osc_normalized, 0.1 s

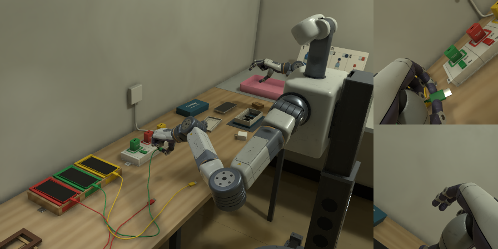R 458 -521 221, 70 11 -70, 70 10 71, 69, tips 15 5 124, 23 88 126, 6 89 125, -10 40 66, -22 40 59. L 510 306 118, 31 3 -95, -94 15 -31, 3, tips 18 -34 106, 18 -59 107, 6 -45 63, -10 -43 56, -22 -42 50. Base. Camera -246 1421 894, 45 -78 -44, -85 -52 5

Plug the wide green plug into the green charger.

[0.000, 0.000, 0.000, 0.000, 0.000, 0.000, -0.43, 0.000, 0.000, 0.000, 0.000, 0.000, 0.000, 0.000, 0.000, 0.000, 0.000, 0.000, 0.000, 0.000, 0.000, 0.000, 0.056, -0.021, 0.024, 0.077, -0.049, -0.064, 1.00, 0.000, 0.000, 0.000, 0.000, 0.000, 0.000, 0.000, 0.000, 0.000, 0.000, 0.000, 0.000, 0.000, 0.000, 0.000, 0.000, 0.000, 0.000]
